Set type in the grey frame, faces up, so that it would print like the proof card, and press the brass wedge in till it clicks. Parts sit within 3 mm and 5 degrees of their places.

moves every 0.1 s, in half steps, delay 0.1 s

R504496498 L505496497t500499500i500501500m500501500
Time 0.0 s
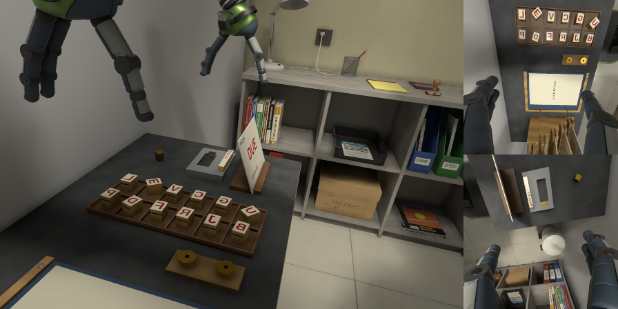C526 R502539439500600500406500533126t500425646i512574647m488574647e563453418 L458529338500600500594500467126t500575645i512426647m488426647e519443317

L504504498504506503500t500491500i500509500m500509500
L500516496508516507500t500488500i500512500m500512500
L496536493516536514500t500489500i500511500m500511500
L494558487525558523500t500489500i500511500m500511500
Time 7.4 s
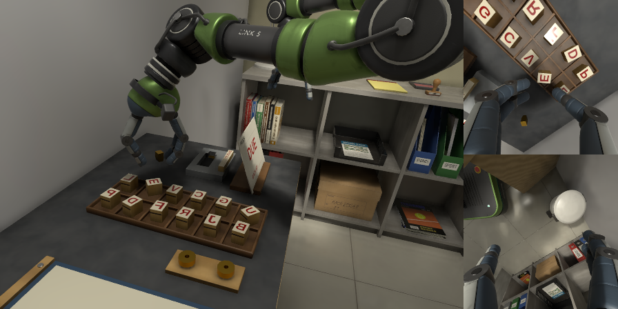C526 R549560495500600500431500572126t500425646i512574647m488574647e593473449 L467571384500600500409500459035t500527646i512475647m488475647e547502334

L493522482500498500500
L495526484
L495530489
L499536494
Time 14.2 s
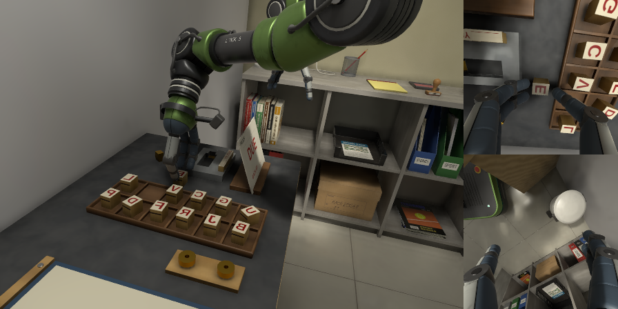C526 R549560495500600500431500572126t500425646i512574647m488574647e593473449 L478581394500600500473500404035t500527646i512474647m488474647e537497350

L500510500
hold
hold
Lt500496500i500504500m500504500
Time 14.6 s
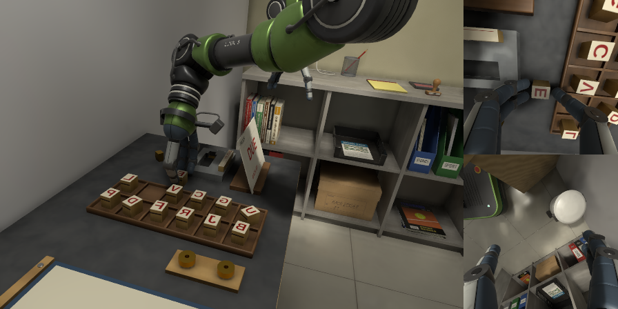C526 R549560495500600500431500572126t500425646i512574647m488574647e593473449 L477584394500600500473500404035t500527646i512474647m488474647e536496350

Lt500489500i500512500m500512500
Lt500496499i500503499m500503499
Lt500499500i500502500m500502500
Lt500495498i500504498m500504498
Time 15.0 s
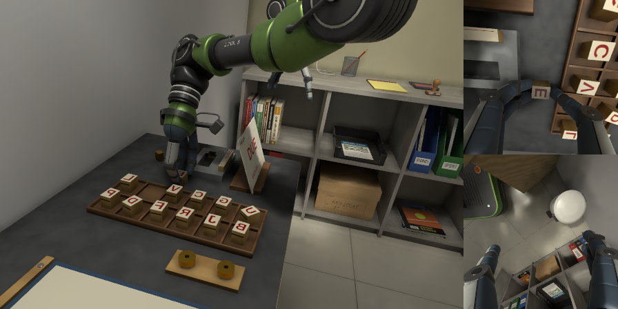C526 R549560495500600500431500572126t500425646i512574647m488574647e593473449 L478584394500600500473500404026t500522646i512479647m488479647e536496350

Lt500489497i500508498m500508498
Lt500486495i500511497m500511497
hold
hold
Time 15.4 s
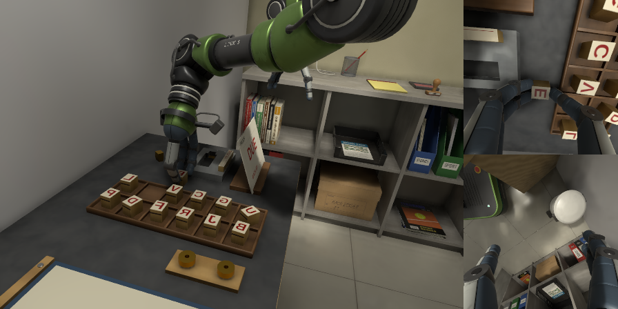C526 R549560495500600500431500572126t500425646i512574647m488574647e593473449 L478584394500600500473500404023t500520645i512480647m488480646e536496350

L501484498
L500466500500498500500
L494444508503478502500
L487432521506456505500
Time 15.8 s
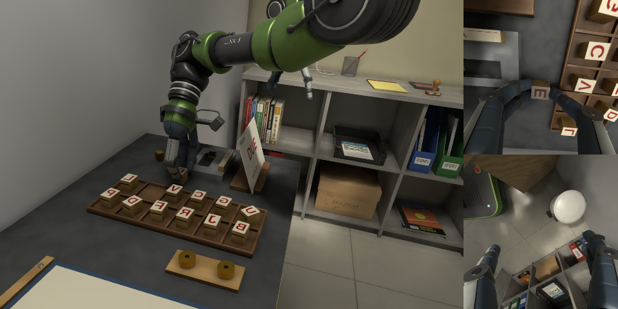C526 R549560495500600500431500572126t500425646i512574647m488574647e593473449 L477581394500600500473500404023t500520645i512480647m488480647e536497350

L477442535513428509500
L473460547517412510500
L479480552520402510500
L494492552522398507500
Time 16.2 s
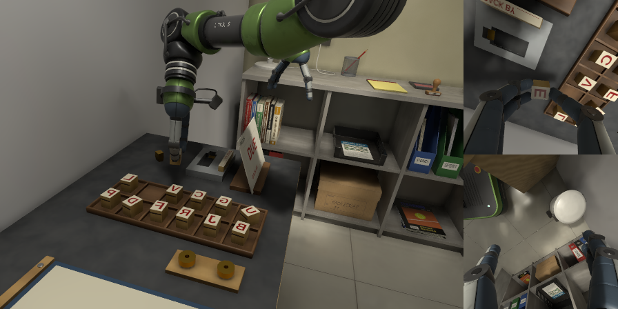C526 R549560495500600500431500572126t500425646i512574647m488574647e593473449 L474573400494600506511507401023t500520645i512480647m488480647e534495352

L517496545523396502500
L540498534522394497500
L557496524520394490500
L567498517516396485500
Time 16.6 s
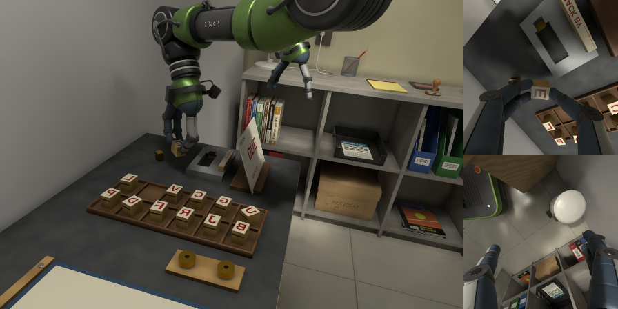C526 R549560495500600500431500572126t500425646i512574647m488574647e593474449 L476572408487598513562518424023t500520645i512480647m488480647e531494354

L570502517504402478500
L568508515490414473500
L548512513483440473500
L527512507479466477500
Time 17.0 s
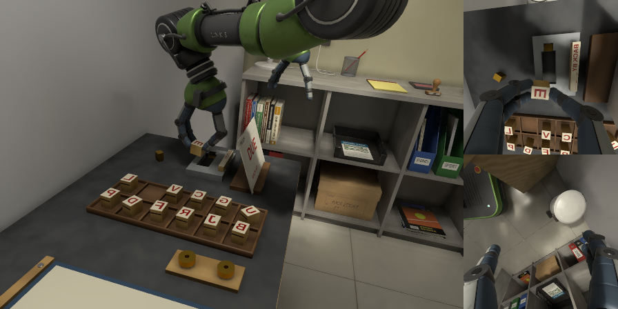C526 R549560495500600500431500572126t500425646i512574647m488574647e593474449 L487573410492599508593510466023t500520645i512480647m488480647e533496351

L510508503
hold
L502500497
hold
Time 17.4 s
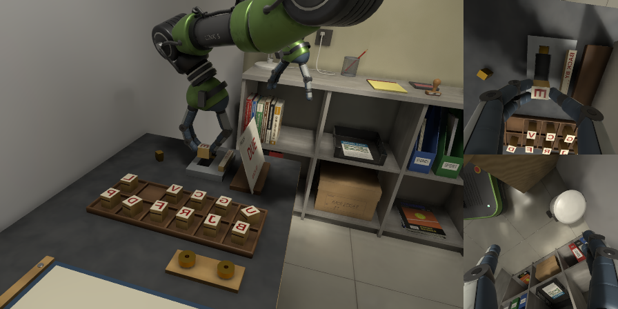C526 R549560495500600500431500572126t500425646i512574647m488574647e593473449 L489575411500600500597500475023t500520645i512480647m488480647e529492355

hold
hold
L501502498
L503506500502500501500
L503510500503500502500
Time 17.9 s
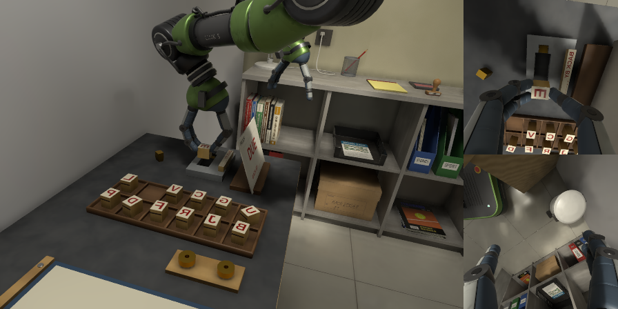C526 R549560495500600500431500572126t500425646i512574647m488574647e593474449 L489575411500600500597500475023t500520645i512480647m488480647e529492355

L504512498
L501514498
L501514498
L500514500
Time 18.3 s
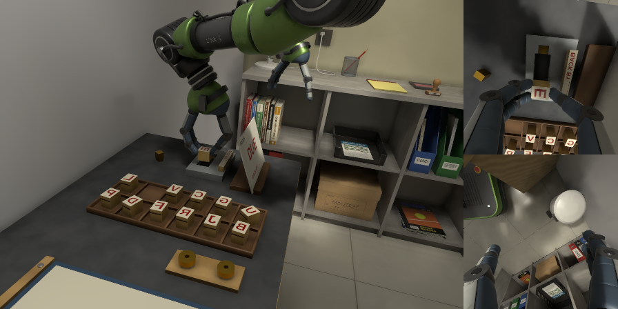C526 R549560495500600500431500572126t500425646i512574647m488574647e593474449 L489577411499600501597501475023t500520645i512480647m488480647e529493355

L501514498
L501514498
L502514497
L501512496
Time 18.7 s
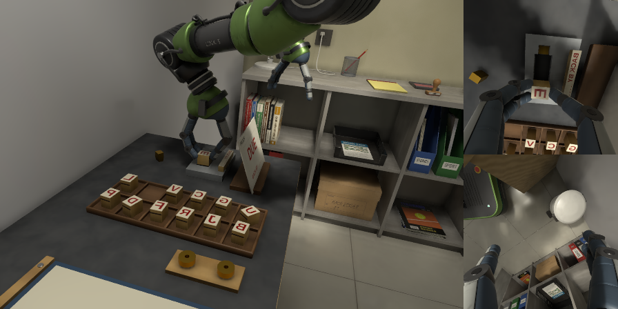C526 R549560495500600500431500572126t500425646i512574647m488574647e593474449 L489580411499600501597501475023t500520645i512480647m488480647e529492356

L501510496
L501508496
L501508498t500489496i500512496m500511496
L501506498
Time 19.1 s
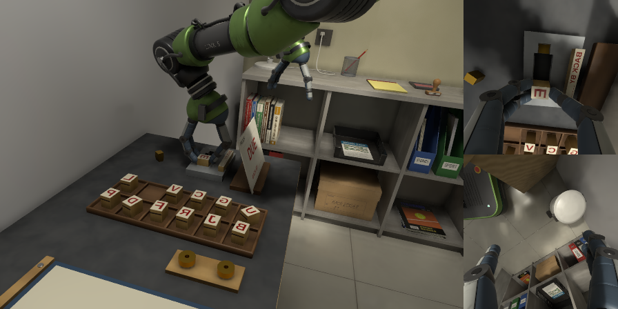C526 R549560495500600500431500572126t500425646i512574647m488574647e593474449 L489582411499600501597502475023t500520645i512480647m488480647e528491357

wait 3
Lt500491498i500508498m500508498
Lt500497499i500503499m500503499
Lt500501500i500499500m500499500
Lt500502500i500498500m500498500
Lt500503500i500497500m500497500
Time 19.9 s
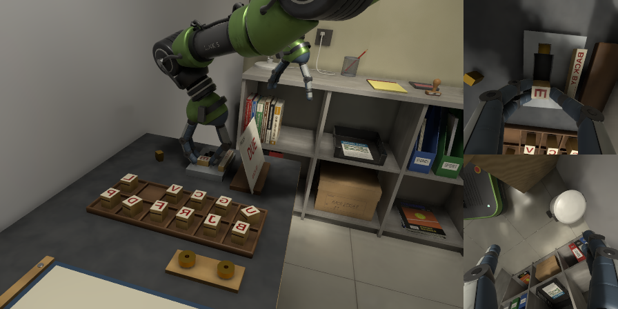C526 R549560495500600500431500572126t500425646i512574647m488574647e593473449 L489582411499600501597502475025t500521645i512479647m488479647e527491357

Lt500504500i500497500m500497500
hold
Lt500503500
Lt500503500
Lm500499500
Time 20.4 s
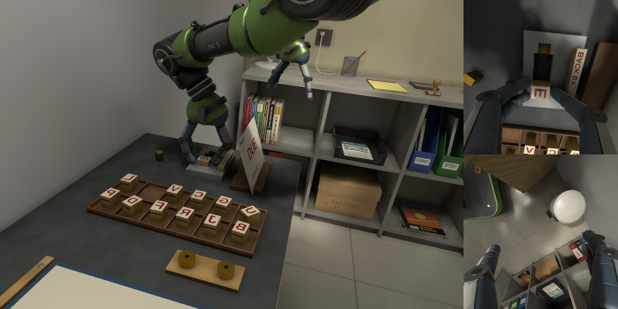C526 R549560495500600500431500572126t500425646i512574647m488574647e593474449 L489583411499600501597502475032t500525645i512476647m488476647e527491357

hold
Li500499500
Lm500499500
hold
Lt500500501m500499500
L502492497500500503500
L502478497502500504500
L496464482507500508500
L482452457515500513500
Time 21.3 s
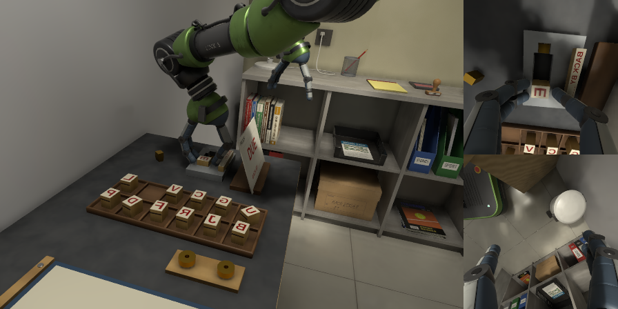C526 R549560495500600500431500572126t500425646i512574647m488574647e593474449 L489582410498600501597502475034t500526645i512475647m488475646e528492356

L471456421519500519500
L464466394519500521500
L471484374515498521500
L488500362508492513500
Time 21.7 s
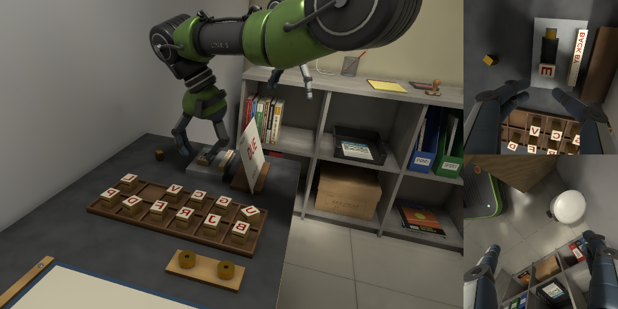C526 R549560495500600500431500572126t500425646i512574647m488574647e593474449 L485575402490599510596513475034t500526645i512475647m488475646e537499344

L515508362505474504500
L545504372504448495500
L576500390502424487500
L605500411499408477500
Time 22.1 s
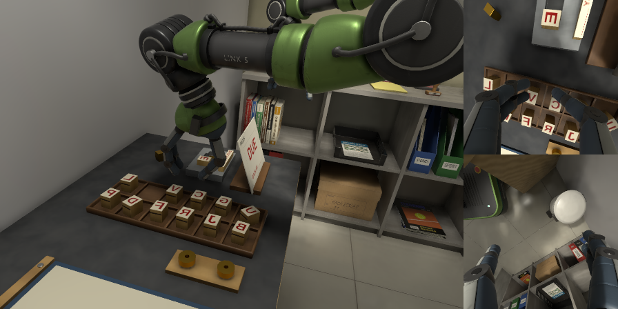C526 R549560495500600500431500572126t500425646i512574647m488574647e593473449 L485575380484598513598518487034t500526645i512475647m488475646e549503330

L621500430494406471500
L626502444490410470500
L609504456489428475500
L583510469490450483500
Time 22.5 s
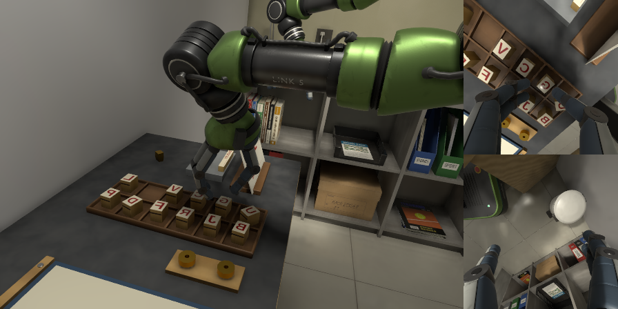C526 R549560495500600500431500572126t500425646i512574647m488574647e593473449 L502575367492600505593505535034t500526645i512475647m488475646e566504320

L551512481495472489500
L525510489
hold
hold
